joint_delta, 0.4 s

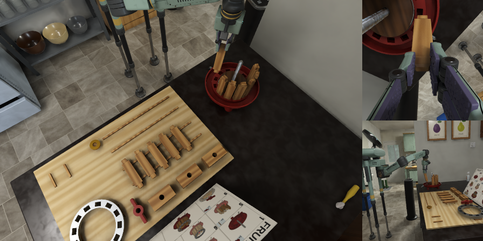R joints 40 110 -77 86 -63 101 103, 733 83 989, -7 10 -99, -77 -63 -1, 19. Torso joints 589. Base. Camera 1126 -355 1551, -34 22 -91, 53 85 0

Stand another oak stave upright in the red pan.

R456462482451565386741481 B500500500
